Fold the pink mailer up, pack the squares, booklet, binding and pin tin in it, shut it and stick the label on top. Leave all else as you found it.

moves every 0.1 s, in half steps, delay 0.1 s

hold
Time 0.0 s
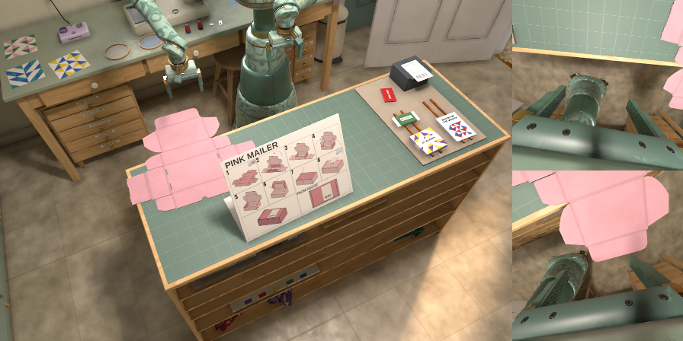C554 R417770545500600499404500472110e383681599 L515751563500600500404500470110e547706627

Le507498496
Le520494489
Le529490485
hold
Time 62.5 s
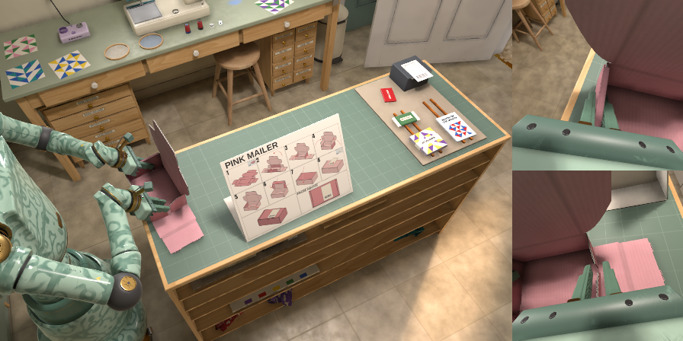C554 R410782424551579533554500416019e405740337 L388795479557574535553500415009e293769491

R547522457480490544500
R547526456490490550495
R544526454500490551500
R544524452510492551493
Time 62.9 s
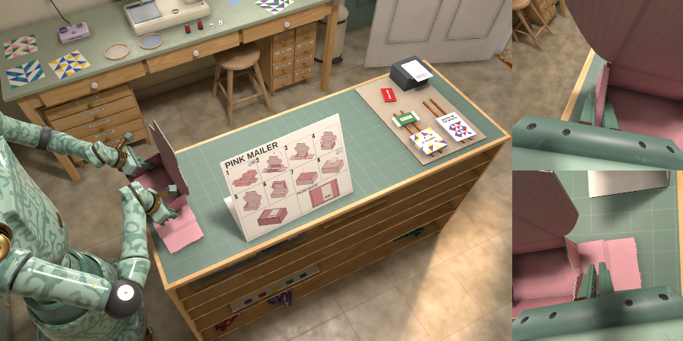C554 R420787415520594526558510420007e407733328 L388795479557574535553500415009e293769491

R542524453521494551500
R539524451533496550500
R538524452544502545500
R538522452553508539500
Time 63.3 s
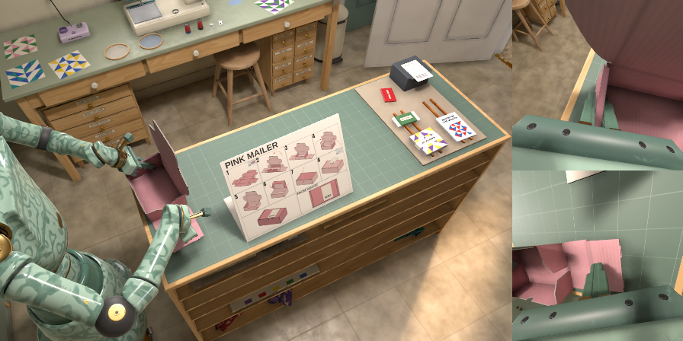C554 R430792405485589544551545427000e403735318 L388795479557574535553500415009e293769491

R536520454561514532500
R533518459562518526500
R520512474540514513500
R504504493515506502500
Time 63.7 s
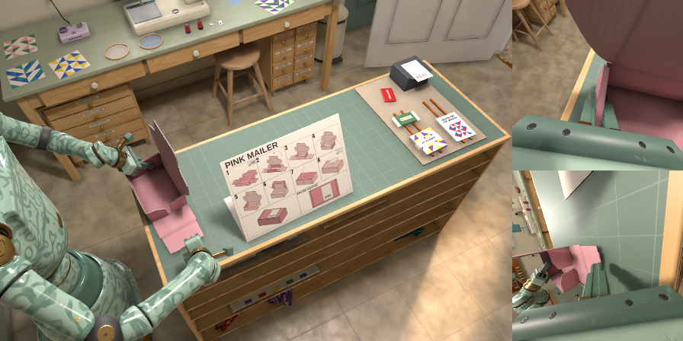C554 R438796396475559577531580449000e396744312 L388795479557574535553500415009e293769491

R499498502504500499500
hold
hold
hold
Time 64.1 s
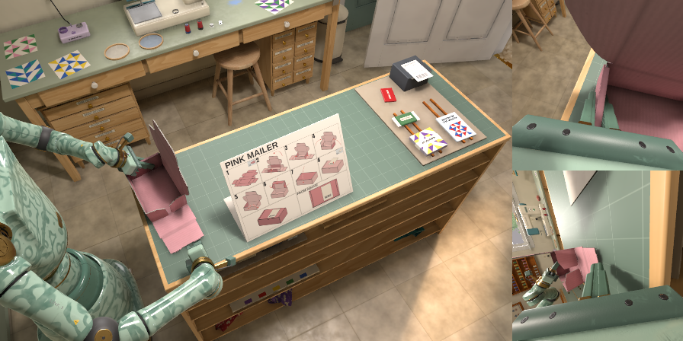C554 R438796396475556579531582452000e395744312 L388795479557574535553500415009e293769491

hold
R496498501
R496498501
hold
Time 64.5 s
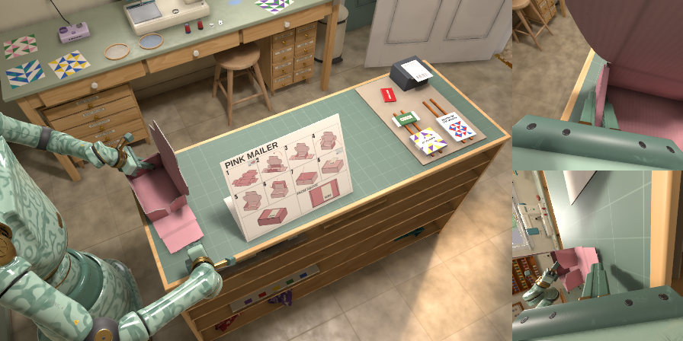C554 R438796396475556579531582452000e395744312 L388795479557574535553500415009e293769491

R498500500
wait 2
R494502508 L499498502493498496500
R489502513500502500500 L497498505485498491500
R487504514 L495498505481500488500
